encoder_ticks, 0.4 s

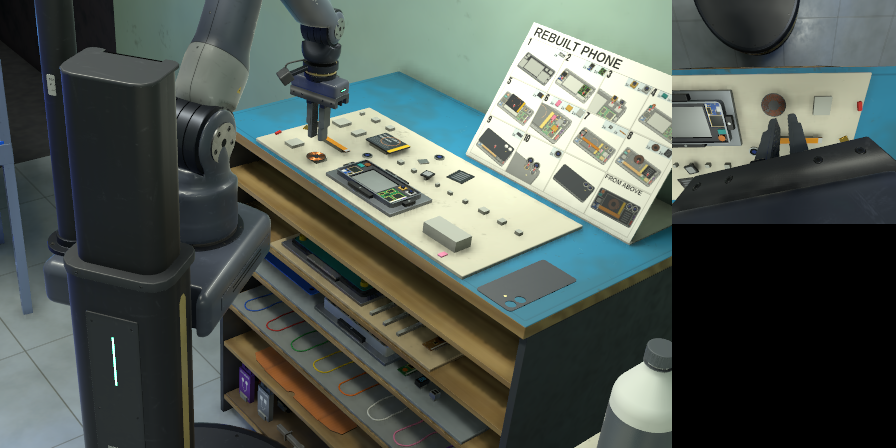R joints 11 36 96 -1 48 8, 469 -83 59, -1 -1 -100, 33 94 -1, 14. Torso joints 512. Base. Camera -1205 -588 879, 83 23 -51, 29 -95 6
2177,2456,3145,2041,2595,2141,14,512,0,0,2048

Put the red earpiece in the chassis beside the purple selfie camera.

2058,2521,3053,2050,2619,2185,14,512,0,0,2048
